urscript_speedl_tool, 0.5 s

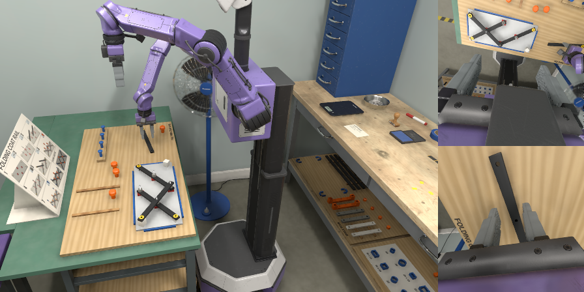R -349 927 1521, 1 100 0, -96 1 -27, 38. L -342 472 1165, 0 100 0, -24 0 97, 94. Base. Camera 1001, 1 54 84, 100 -2 0

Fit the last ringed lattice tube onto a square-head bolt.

speedl(in_tool([0.001, 0.000, 0.010, 0.00, 0.01, -0.05]), a=5) # right
rq_move(152) # right
speedl(in_tool([0.000, 0.000, 0.000, 0.00, 0.00, 0.00]), a=5) # left
rq_move(0) # left
set_base([0.000, 0.000, 0.000])
